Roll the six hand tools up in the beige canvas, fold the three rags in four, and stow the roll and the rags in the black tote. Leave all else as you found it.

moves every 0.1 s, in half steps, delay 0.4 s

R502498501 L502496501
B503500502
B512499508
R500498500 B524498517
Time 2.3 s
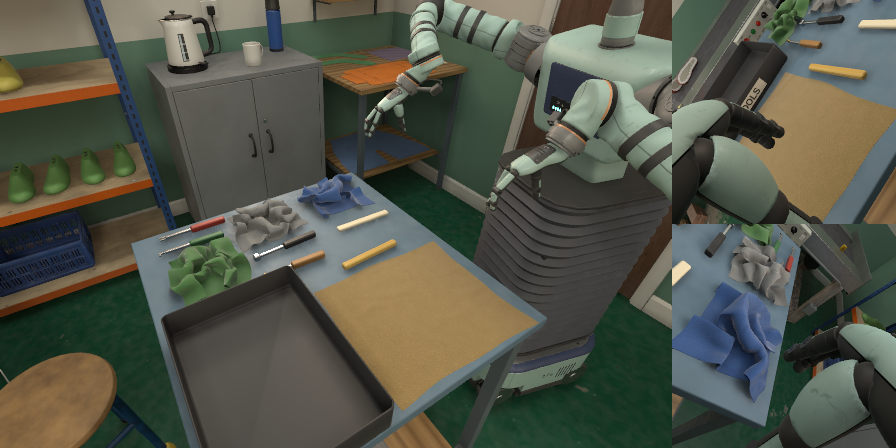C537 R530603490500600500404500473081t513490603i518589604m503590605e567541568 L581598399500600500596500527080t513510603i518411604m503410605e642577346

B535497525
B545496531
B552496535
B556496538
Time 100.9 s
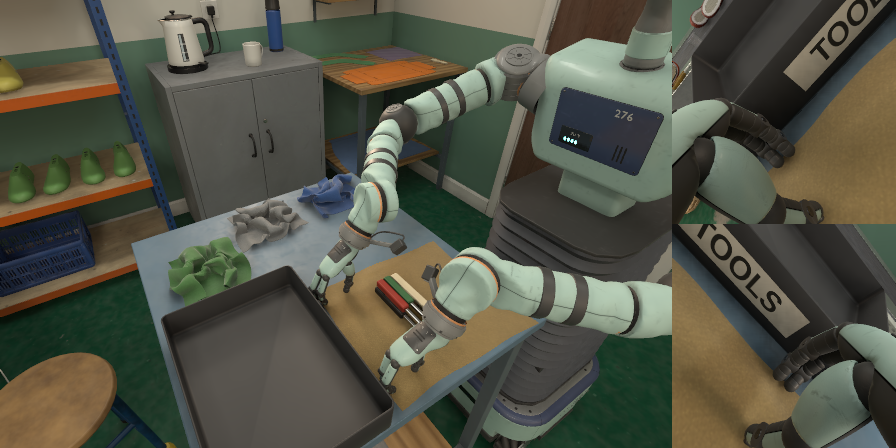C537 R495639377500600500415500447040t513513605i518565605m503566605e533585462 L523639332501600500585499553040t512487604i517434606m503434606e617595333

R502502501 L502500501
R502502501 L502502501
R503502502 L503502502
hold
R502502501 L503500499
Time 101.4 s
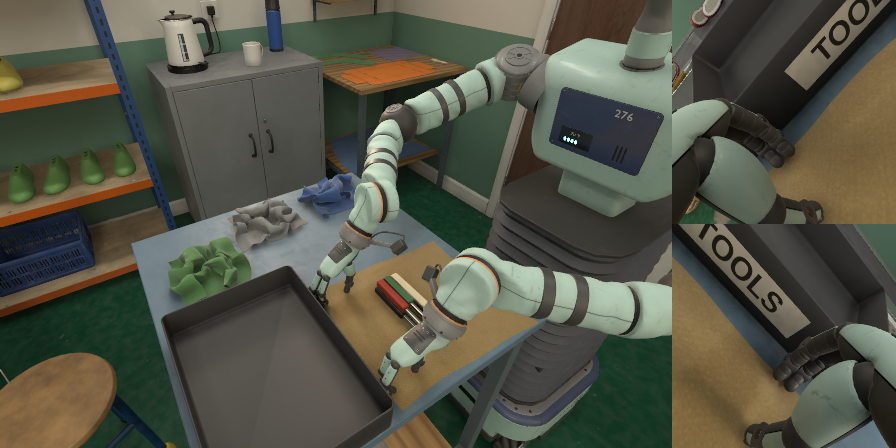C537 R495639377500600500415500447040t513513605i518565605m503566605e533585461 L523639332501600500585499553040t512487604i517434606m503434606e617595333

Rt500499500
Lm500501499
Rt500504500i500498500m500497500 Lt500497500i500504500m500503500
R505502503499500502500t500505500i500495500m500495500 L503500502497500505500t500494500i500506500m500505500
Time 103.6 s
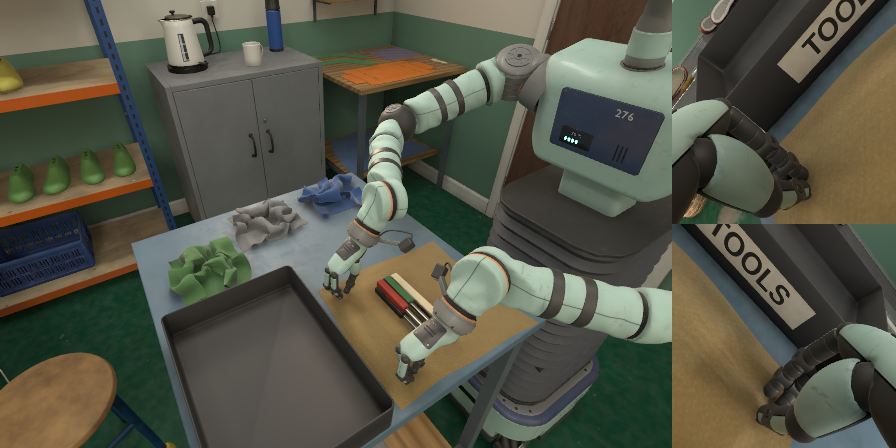C537 R499639379499600499415498447003t512530604i518547605m504544605e533587465 L526639334497600497585504553000t512470604i518460605m504457606e621598331

R501504503t500506500 Lt500494500
R501504503t500507499 Lt501490497i499505498m500503498
Rt501510497m500497498 Lt502479491i498515493m501508496
Rt502521491i498489495m501492496 Lt504467483i497522488m501511493
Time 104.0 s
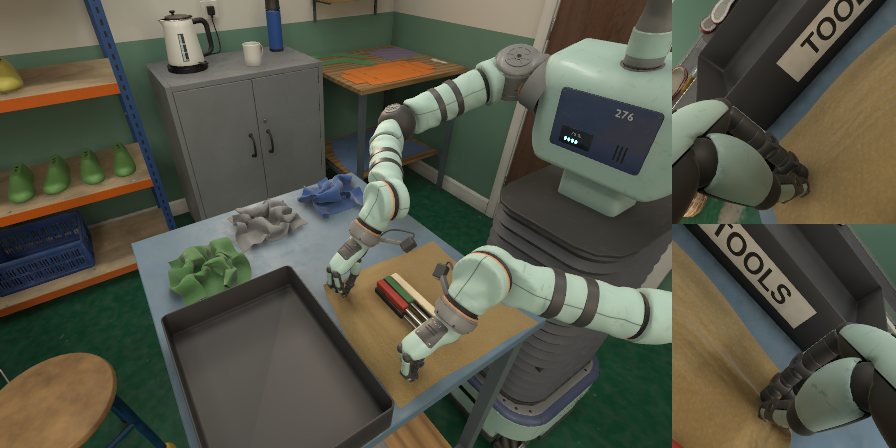C537 R499639379498600499415498447000t512533605i518542605m504539606e533587465 L527639335497600497585504553000t512467605i518459605m503461606e621599331

Rt504531483i497481490m501489493 Lt505465480i496525485m501512492
Rt505532480i496479488m502488493 Li496524486
Rt506531482 Li496522487m501511493
Rt506529483 Lt506469482
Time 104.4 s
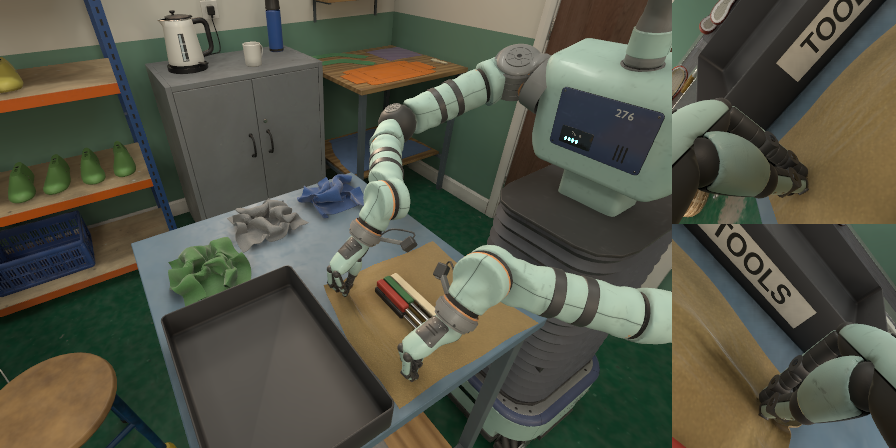C537 R500639379498600499415498447000t512535605i518540605m503539606e533587465 L527639335497600497585504553000t512464605i518458605m504461606e621599331

hold
hold
hold
hold
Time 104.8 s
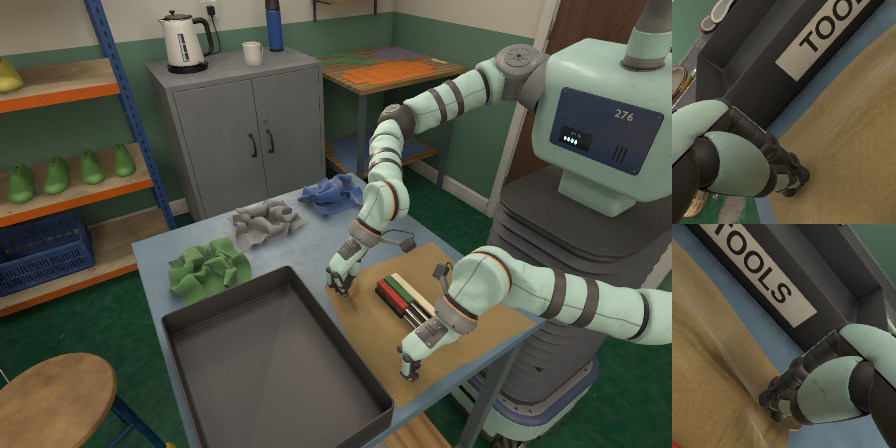C537 R499639379498600499415498447000t512542603i518538604m503537605e533587465 L527640335497600497585504553000t511460604i518462604m503462605e621599331

hold
hold
hold
hold
hold
hold
Ri496480488
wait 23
R503496502 L502494501501500498500
R503492502501500498500 L502488501502500497500
R502488501 L500484500502500497500
R502486501 L502484501
R502488501 L503490502501500498500
Lt501504500i500496501m500496500
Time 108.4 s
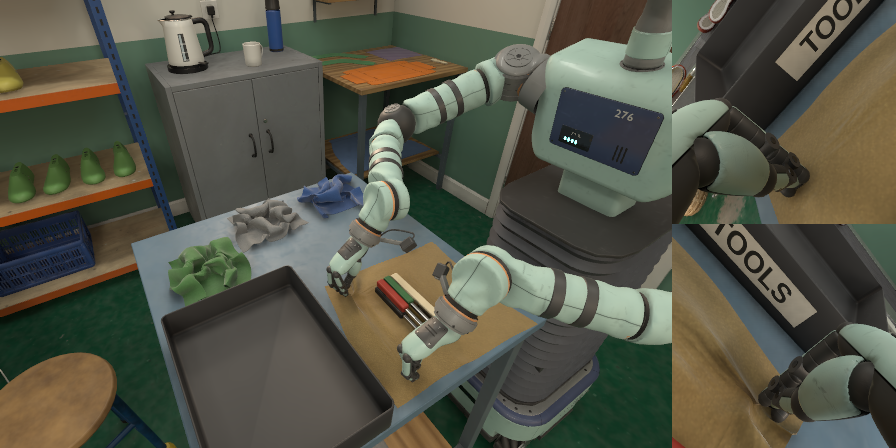C537 R500639379499600499415498447000t512543603i518539604m503537605e533587466 L527639335498600498585503553000t511459604i518462604m503462605e621598331

hold
Rt501494501i500503501m500505500
Rt500494501m500505501 Lt503482492i498514494m501505497
Ri501502501 L502496501i498514494
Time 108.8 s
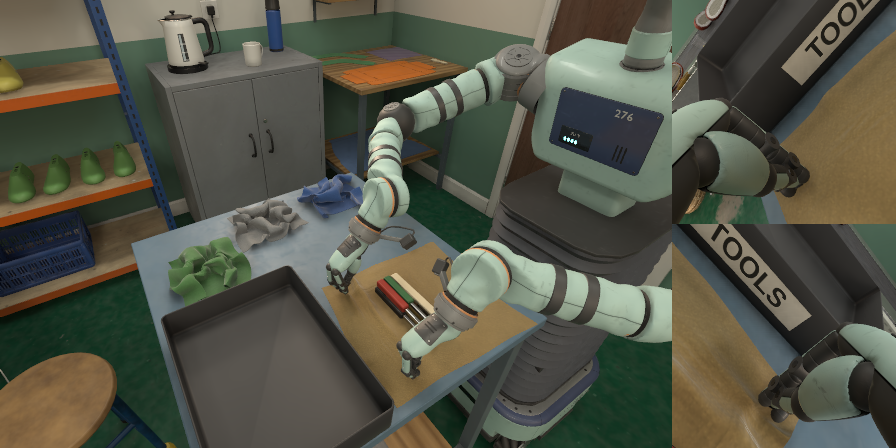C537 R499637379499600499415499447000t512543603i518539604m503537605e532586466 L527637335500600499585501553000t511460604i518462604m503462605e620597331

Rt499499500i500498500m500502501 Lt502492497i500508497m500502499
Rt499498500i500498500m499503501 Lt501499499i502504499m499499501
Rt498490501i501505501m499510502 L500498500t501507500i502495501m499491502
R500498500t498475502i501520503m498522503 Lt500524502i501480502m498477503
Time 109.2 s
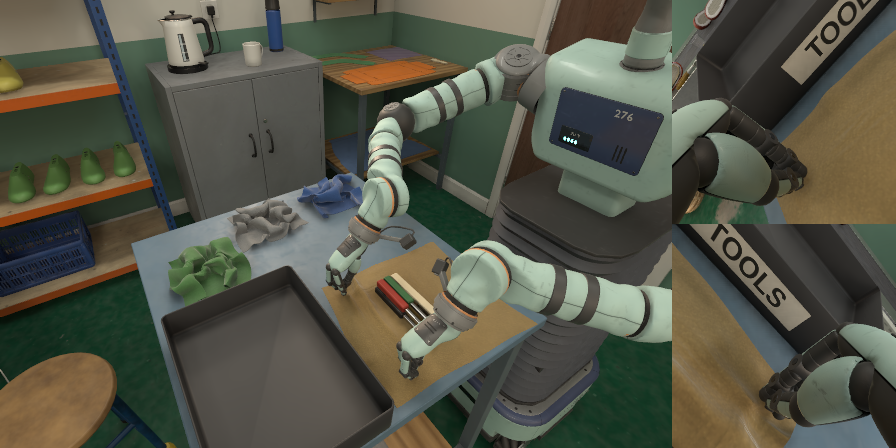C537 R499638379499600499415499447000t512540603i519543606m503539604e532586466 L527637335500600499585501553000t511460603i517457606m504460604e620597331

R498498499t499465501i502530502m499529503 L499496502t500532501i501473501m499471502
R499496497i501525500m501523499 L497496501t500528500i500475500m500480500
R499496497i499517498m501515498 L498496499t500516499i499483498m501487498
R498496499i498511498 L498496499i499489497
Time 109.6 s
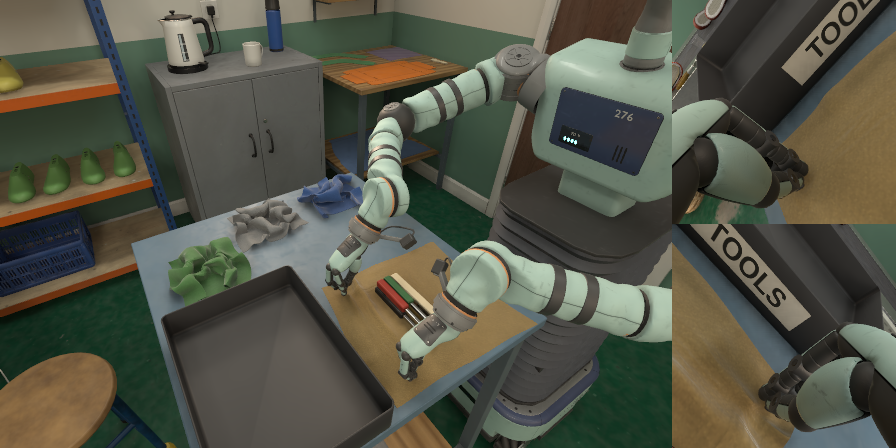C537 R499638379499600499415499447000t511537603i520544606m503544605e532586466 L527637335500600499585501553000t512464603i519455606m503455606e620597331

R498496499t501498500i498508498 L497496501i499495497
R499496497i499506498 L497496501t501500500
R499498497i500505498m501500500 L498496499i500500499m501500499
R501498498t501501501i499504498 L498498499m501500500
